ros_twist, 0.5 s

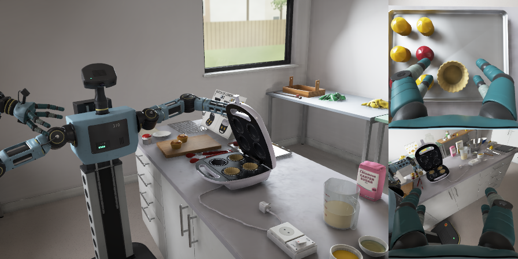R 318 -268 406, 45 79 -41, 79 -57 -22, 112, tips 19 -66 131, 19 66 131, -19 66 131, -19 -66 131. L 310 790 68, 8 48 -88, 99 -16 0, 82, tips 19 49 131, 19 -49 131, -19 -49 131, -19 49 131. Base. Camera 1547 -449 700, -79 53 -30, 56 82 -5

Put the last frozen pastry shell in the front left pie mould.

right_twist: {linear: {x: 0.000, y: 0.000, z: 0.000}, angular: {x: 0.00, y: 0.00, z: 0.00}}
right_gripper: {position: 0.112}
right_thumb: {thumb_x: 0.000, thumb_y: 0.000, thumb_z: 0.000}
right_index: {index_x: 0.000, index_y: 0.000, index_z: 0.000}
right_middle: {middle_x: 0.000, middle_y: 0.000, middle_z: 0.000}
right_ring: {ring_x: 0.000, ring_y: 0.000, ring_z: 0.000}
left_twist: {linear: {x: 0.000, y: 0.006, z: -0.022}, angular: {x: 0.00, y: 0.00, z: 0.00}}
left_gripper: {position: 0.082}
left_thumb: {thumb_x: 0.000, thumb_y: 0.000, thumb_z: 0.000}
left_index: {index_x: 0.000, index_y: 0.000, index_z: 0.000}
left_middle: {middle_x: 0.000, middle_y: 0.000, middle_z: 0.000}
left_ring: {ring_x: 0.000, ring_y: 0.000, ring_z: 0.000}
cmd_vel: {linear: {x: 0.000, y: 0.000}, angular: {z: 0.000}}
